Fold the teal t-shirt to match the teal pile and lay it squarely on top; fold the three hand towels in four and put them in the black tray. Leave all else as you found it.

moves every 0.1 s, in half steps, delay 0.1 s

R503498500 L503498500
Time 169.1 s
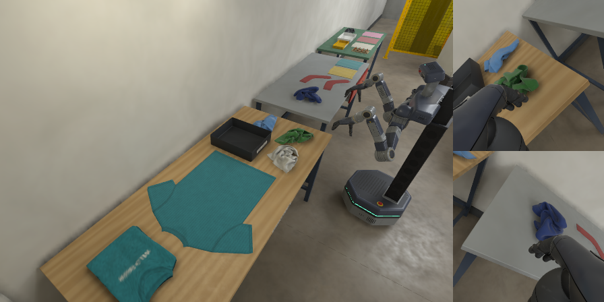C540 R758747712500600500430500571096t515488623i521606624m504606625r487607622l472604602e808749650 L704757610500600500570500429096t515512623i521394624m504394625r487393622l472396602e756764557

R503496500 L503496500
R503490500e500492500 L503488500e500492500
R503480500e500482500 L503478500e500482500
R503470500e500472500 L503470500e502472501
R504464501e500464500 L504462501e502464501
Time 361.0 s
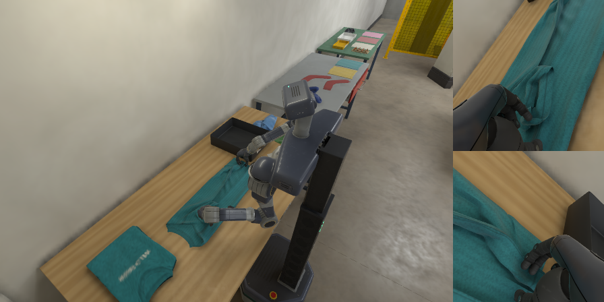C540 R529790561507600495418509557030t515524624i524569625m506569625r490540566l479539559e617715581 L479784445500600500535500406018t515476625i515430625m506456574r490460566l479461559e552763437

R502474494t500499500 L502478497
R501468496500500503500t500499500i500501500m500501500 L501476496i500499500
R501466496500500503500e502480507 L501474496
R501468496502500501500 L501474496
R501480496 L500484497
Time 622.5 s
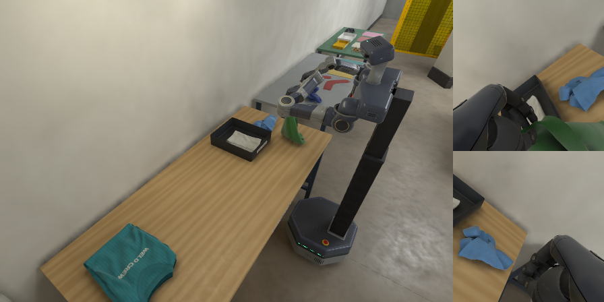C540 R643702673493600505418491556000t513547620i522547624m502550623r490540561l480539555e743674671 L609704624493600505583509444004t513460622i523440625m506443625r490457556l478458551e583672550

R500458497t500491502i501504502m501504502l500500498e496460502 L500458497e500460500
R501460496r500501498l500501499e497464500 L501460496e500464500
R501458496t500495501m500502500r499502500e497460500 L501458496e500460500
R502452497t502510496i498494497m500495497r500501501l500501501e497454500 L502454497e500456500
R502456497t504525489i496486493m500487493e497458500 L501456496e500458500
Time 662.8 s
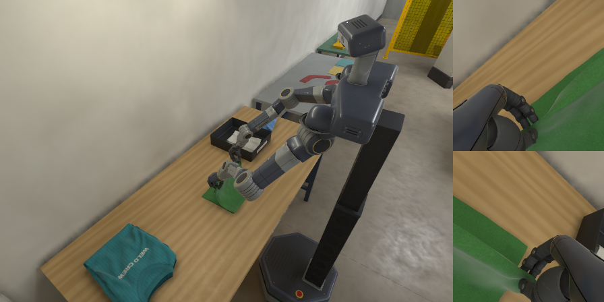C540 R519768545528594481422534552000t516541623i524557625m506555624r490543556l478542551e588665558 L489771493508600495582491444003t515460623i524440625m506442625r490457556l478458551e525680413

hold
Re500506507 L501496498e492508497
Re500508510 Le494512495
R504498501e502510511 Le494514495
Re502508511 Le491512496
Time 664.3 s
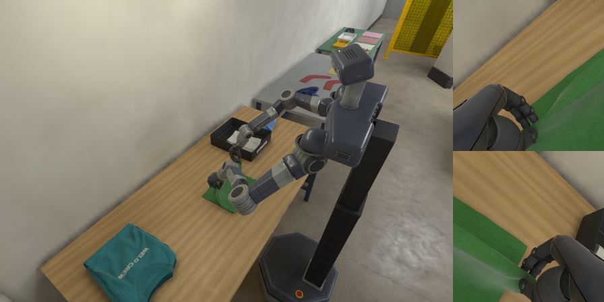C540 R520768545528594481422533553000t516540623i524557625m506555624r490543556l478542551e590672568 L489771493508600496582491444003t515460623i524440625m506442625r490457556l478458551e519693406

Re504518508 L503498500e490522497
Re504520508 Le491522498
Re502518507 Le491520498
Re502518507 Le491520498
Re504520505 Le491522498
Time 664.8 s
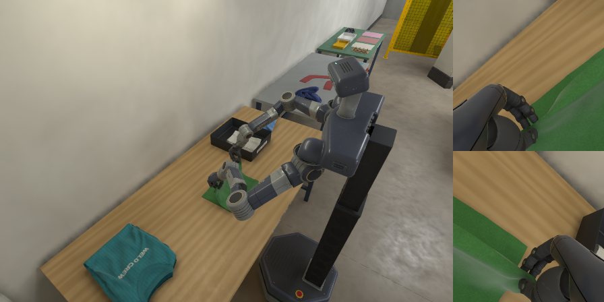C540 R519768545528594481422533553000t516541623i524557625m506555624r490543556l478542551e591677571 L489771493508600496582491444003t514460623i524440625m506442625r490457556l478458551e517698404

Re504520505 Le491522498
Re504522505 Le492522501
Re504522505 Le492520501
Re503520502 Le492520501
Re503520502 Le492520501
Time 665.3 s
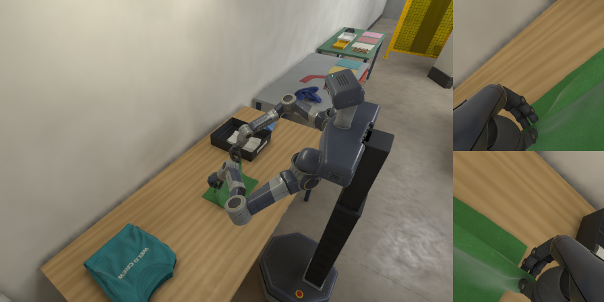C540 R520768545528594481422534553000t516541623i524557625m506555624r490543556l478542551e593682573 L489771493508600496582491444003t514460623i524440625m506442625r490457556l478458551e515704402

Re503520502 L503500500e493520502
Re503518502 Le493518502
hold
R503500500e502514501 Le498514503
Re502516501 Le496512505
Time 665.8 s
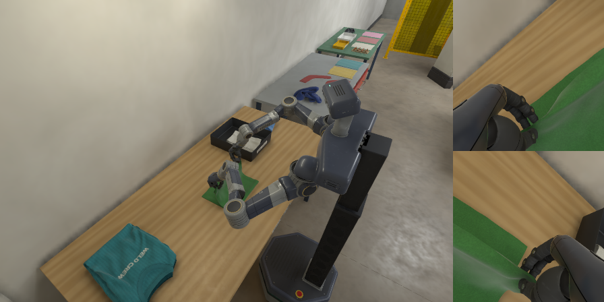C540 R519768545528594481422534553000t516541623i524557625m506555624r490543556l478542551e594686574 L489771493508600496582491444003t514460623i524440625m506442625r490457556l478458551e514709402

Re500514500 Le495512504
hold
hold
Re500508500 Le499506504
R504502501 L503502500
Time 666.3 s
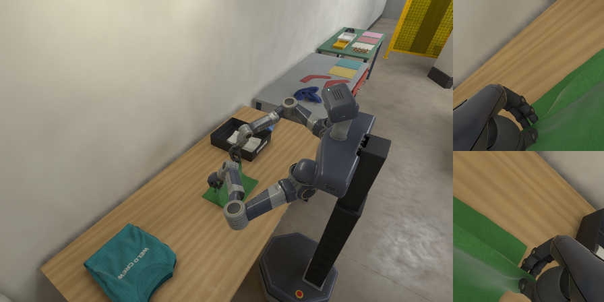C540 R519768545528594481422534553000t516541623i524557625m506555624r490543556l478542551e595688574 L489771493508600496582491444003t514460623i524440625m506442625r490457556l478458551e513711401

hold
hold
hold
R494510505 L493508502499500502500
R486520509 L487518508500498503500
R482526511500500497500 L482526511502498504500
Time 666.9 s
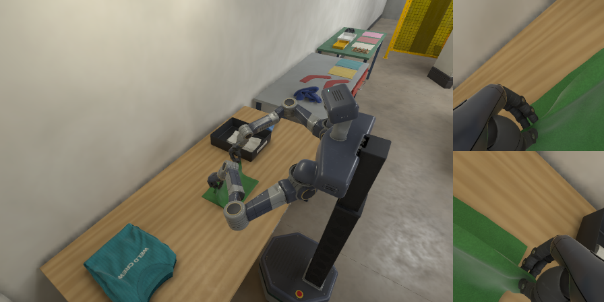C540 R519769545528594481422534553000t516540623i524557625m506555624r490543556l478542551e595689574 L489772493507600495582491444003t514460623i524440625m506442625r490457556l478458551e513712402

R479528514498500496500 L480528513502500504500
R479532514 L480530510502500504500
R482534514498500499500 L482534511502500504500
R482536514 L483534510501500506500e500516517
R482536514 L486536509504500505500e501516516
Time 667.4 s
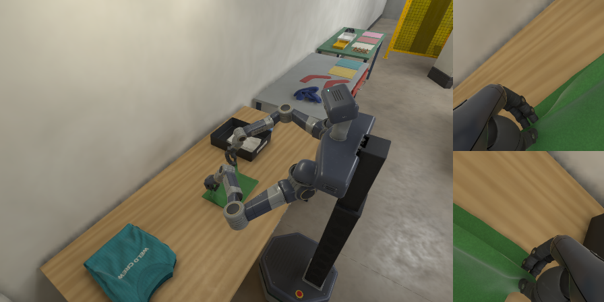C540 R513777549530593480423536552000t516540623i524556625m506555624r490543556l478542551e590697570 L483779497505600497583494444003t514460623i524440625m506442625r490457556l478458551e513717406

R486536512500500500500 L487536510504500505500
R489534512 L488534509502500504500
R490530510 L491530506502500504500
R492526507e483516482 L495526504
R498514503 L499514502
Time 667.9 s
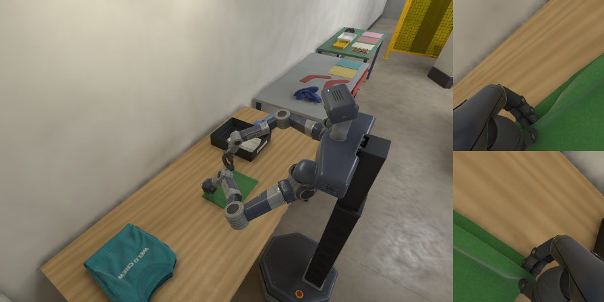C540 R508788552531593479423537552000t516540623i524556625m506555624r490543556l478542551e586704566 L479790500501600499583499444003t514460623i524440625m506442625r490457556l478458551e514722409

R502504501 L500504500
hold
hold
Lt502489496
Rt500509497i499495499m500496499r500499502l500499501 Lt502490497i498508498m500507497
Rt499500500i499500500m500502500r500498506l501499503 L501504498t502491497
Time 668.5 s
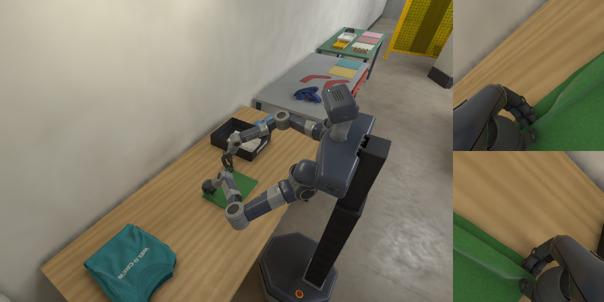C540 R508790553531593479423537552000t516540623i524556625m506555624r490543556l478542551e586705565 L478792500500600499583499444003t514459623i524440625m506442625r490457556l478458551e514723409

R502498501t499494501i500503501m500505501l501498507 L500504500t502494498i499506498m500505498r500501502l500501501
R499498502t499492501i500505500m500506501l500499504 Lt501502500i499501499m499499499r500502506l500501503
Rt499491501i500506500m500506501r500500502 L499504502t500508501i500498499m499495500l501503506
R498500499t500495500i500504500r500500502l500500502 Lt501508501l501502507
R499498502502500501500t500496500i500504500m500504500r500500502 L499502502t501510501i500495500m500492501r500500502
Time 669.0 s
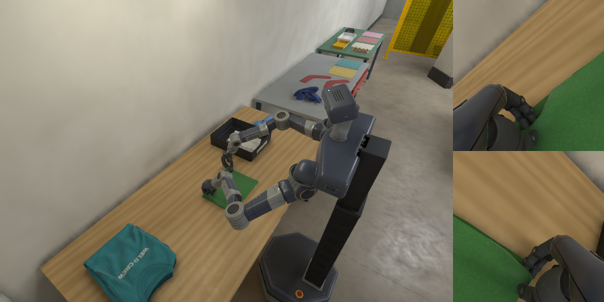C540 R507790553531593479423537552014t515532624i524561625m506561625r490541562l478540556e585705565 L477792500500600499583500444008t514463623i524439625m506441624r490459561l478460555e514723410

R499498502t500497500i500503500m500503500r500500502 L499500502t501510501r500500502l500500502
R498498503500500503500t500496500i500504500m500504500r500500502l501500501 L499500504t500512501i500495500m500495500r500500502
R495498504500500503500t500496500i500503500m500504500r500500502 L499500504t500512501i500496500m500497500r500500502l500500501
R492496507t500496500i500504500m500504500 L499500504t500512501i500495500m500496500r500500502
R491496506502500501500t500497500m500503500l500499501 L499500504t500511500i500495500m500496500r500500502
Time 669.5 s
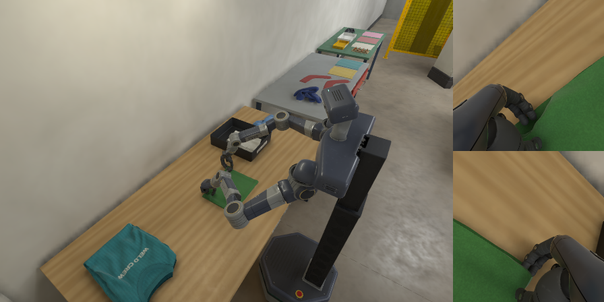C540 R506790554529593480423536552026t515526624i524567625m506567625r490540565l479540559e585705564 L476792501500600499583499444027t515475624i524433625m506433625r490460564l478461559e514723411

R491496506502500504500t500496500i500504500m500504500 L499500504t500510500i500496500m500496500
R488494509505500506500t500496500i500503500 L500496503t500509500i500496500m500496500
R481488516507500510500i500503500m500503500 L500486503
R477480517508500513500t500497500i500503500m500503500 L500474503502500501500m500498500e493484502
R484476511508500513500i500502500m500502500 L502468501t500498500
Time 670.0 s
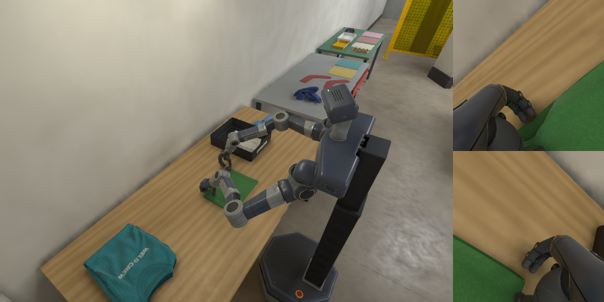C540 R501788557525595484421530553036t515521624i524572625m506573625r490540566l479539560e584705563 L475791502500600499583499444045t515487624i524427625m506427625r490460566l478461560e514723412

R496474505509500512500 L503466500m500501500
R504470501507500510500 L503464500t500490500i500503500m500503500r500500499l500499499
R507464498506500509500i500501500m500501500e508472513 L502462501t500497500i500499500m500499500r500501500
R508460496504500508500e510466513 L502460501t500498500r500501500
R509460494504500508500 L503460500r500500501l501500500
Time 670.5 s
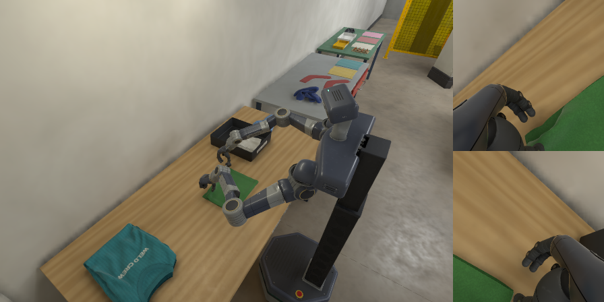C540 R499782559516598490419519555040t515519624i524574625m506575625r490540566l479539560e586699566 L475783502500600500583500444039t515482624i524428625m506428625r490460566l478461559e512718410

R508474496 L503474500m500499500
hold
hold
hold
hold
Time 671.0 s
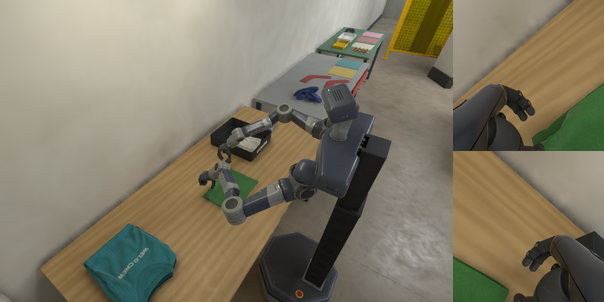C540 R500775558511599492418514555041t515519624i524575625m506575626r490540566l479539560e588695568 L475776502500600500583500444042t515482624i524425625m506425625r490460567l479461559e511715410

R513496492502492501500t500499500 L505496504500508500500
R524494485502482504500 L505494506500518500500i500499500m500499500
R529492482501476506500 L504492508500524500500
R530492480501474506500t501499500i500501500m500501500 L504494511500526500500t500501500e496490502
R530494477501472506500 L504494511500528500500e495486504
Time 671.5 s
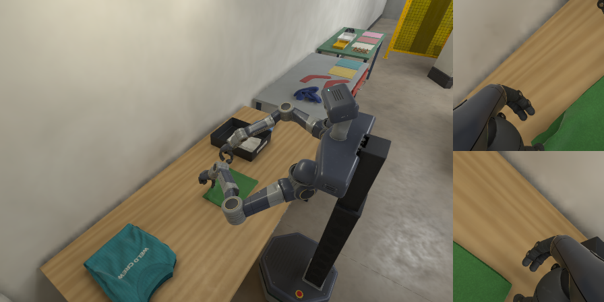C540 R503775555510599495412511546042t514519624i524575625m506575626r490540566l479539560e592693572 L475776504500600499576500435042t515482624i524425625m506424625r490460567l479461559e511714410

R532496474499470504500t500499500 L506494512500530500500i500499500m500499500e497490500
R535494474499470504500t500499500 L507494510500530500500e498494503
R535494471501468506500t500499500i500501500m500501500e527492518 L509494512500532500500t500501500e498498506
R536496469502466507500e525494517 L509494514500534500500e498500509
R537498468501466506500t500499500i500501500e526498515 L511496516500534500500i500499500m500499500e499504512
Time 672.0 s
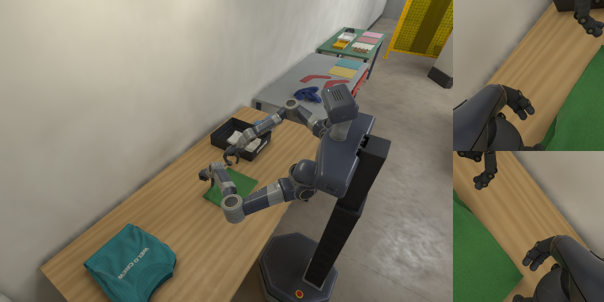C540 R511773548506600498402506518044t515517624i524576625m506577626r490540566l479539560e600691578 L476775507500600499554499416044t515483624i524424625m506423625r490460567l479461559e510712410

R535498467501464506500 L512498517500536500500e499508514
R534498465501464506500t500499500i500501500m500501500 L514498515500538500500t500501500e500512517
R533500463501464506500 L514498515500538500500e500514520
R532500461500462503500t500499500 L514500515500538500500i500499500m500499500e499516524
R530502457500462500500 L515500516500536500500e499516527
